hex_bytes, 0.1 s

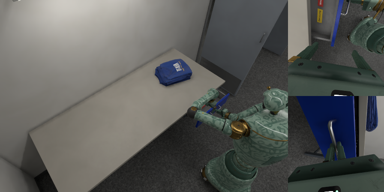R 701 1626 1115, -58 41 70, -27 -91 31, 10. L 544 1433 1014, 0 100 -1, 63 -1 -77, 110. Base. Camera 2342, -2 77 63, 100 3 0

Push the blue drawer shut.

8018528B2800800800FFF800800800800800800011800800800
